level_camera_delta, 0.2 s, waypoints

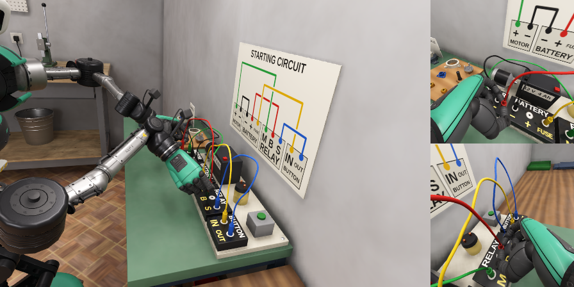R 25 404 604, 62 74 28, 41 0 -91, 1, tips 18 34 107, 18 56 109, 6 45 63, -10 43 56, -22 42 51. L -72 380 797, 58 74 -34, -50 0 -87, 2, tips 18 -33 107, 20 -55 108, 6 -45 63, -10 -43 56, -22 -42 51. Base. Camera 482, 4 41 91, 100 -9 0

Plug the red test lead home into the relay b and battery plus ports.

R508503501495500496499t501508496i502492496m500500500r499500500l500500500 L500500500500500500498t500496496i501509495m500500500r500500500l500500500 B500500500
